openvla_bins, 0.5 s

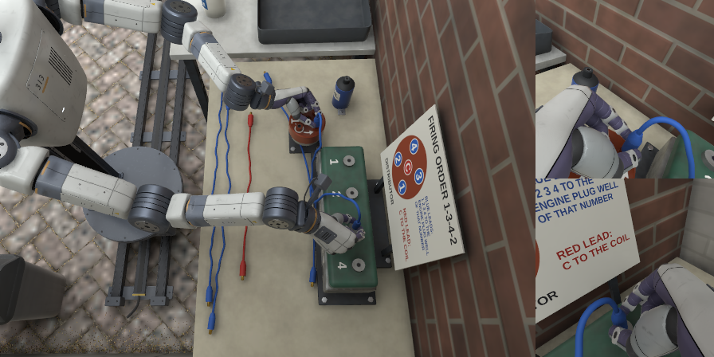R 209 112 881, 58 -9 81, 58 74 -34, 3, tips 17 34 124, 16 60 125, 7 45 63, -10 43 56, -22 41 51. L 130 -160 1004, 66 68 31, -64 73 -25, 4, tips 16 -32 124, 16 -58 126, 6 -45 63, -10 -43 56, -22 -42 51. Base. Camera 1031, -3 -36 -93

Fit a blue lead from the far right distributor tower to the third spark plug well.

129 130 134 128 128 128 0 128 128 129 128 128 128 128 128 128 128 128 128 128 128 128 129 130 132 127 129 128 0 128 128 128 128 128 128 128 128 128 128 128 128 128 128 128 128 128 128
